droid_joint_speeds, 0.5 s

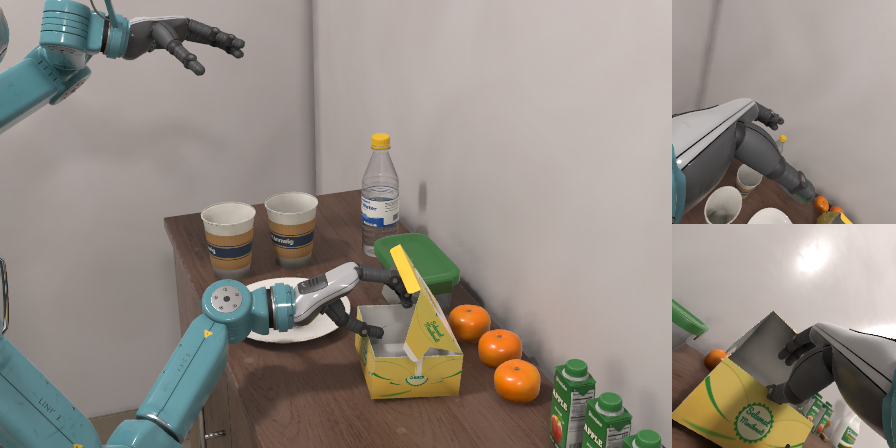R joints 40 12 -38 103 -46 -59 60, 673 -139 98, 79 -16 -59, 58 -11 81, 46, tips 15 16 125, 21 78 126, 4 78 125. L joints 106 53 -51 138 48 -97 142, 522 177 392, 70 -61 -36, -67 -74 -3, 96, tips 15 12 123, 21 -106 124, 4 -106 125. Torso joints 191. Camera 230 -1253 799, 28 86 -43, 95 -32 -1

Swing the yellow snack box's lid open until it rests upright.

[0.08, 0.02, -0.01, -0.04, 0.14, -0.05, -0.05, 0.36, -0.001, -0.007, 0.000, 0.000, 0.004, 0.000, 0.000, 0.004, 0.000, 0.00, 0.00, 0.00, 0.00, 0.00, 0.00, 0.00, 0.00, 0.000, 0.000, 0.000, 0.000, 0.000, 0.000, 0.000, 0.000, 0.000, 0.000]
